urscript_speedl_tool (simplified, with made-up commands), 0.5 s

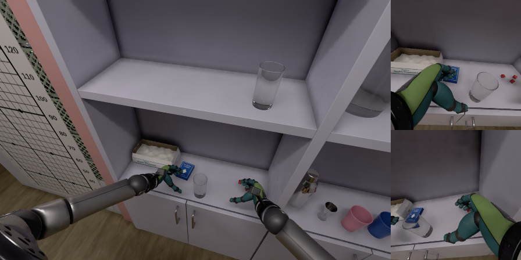R 173 716 427, -61 68 42, 58 2 81, 84, tips 15 -3 124, 21 96 126, 4 96 126, -12 96 122, -28 97 106. L -70 757 502, 67 75 2, 4 0 -100, 84, tips 15 3 124, 21 -96 126, 4 -96 126, -13 -96 122, -27 -97 106. Camera 858, 0 67 74, 100 0 0

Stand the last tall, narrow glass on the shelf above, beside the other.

right: speedl(in_tool([-0.009, 0.008, 0.011, -0.02, -0.01, -0.01]), a=5)
right: rq_move(33)
right: set_thumb([0.000, 0.000, 0.000])
right: set_index([0.000, 0.000, 0.000])
right: set_middle([0.000, 0.000, 0.000])
right: set_ring([0.000, 0.000, 0.000])
right: set_little([0.000, 0.000, 0.000])
left: speedl(in_tool([-0.017, -0.006, 0.003, 0.01, 0.02, -0.01]), a=5)
left: rq_move(32)
left: set_thumb([0.000, 0.000, 0.000])
left: set_index([0.000, 0.000, 0.000])
left: set_middle([0.000, 0.000, 0.000])
left: set_ring([0.000, 0.000, 0.000])
left: set_little([0.000, 0.000, 0.000])
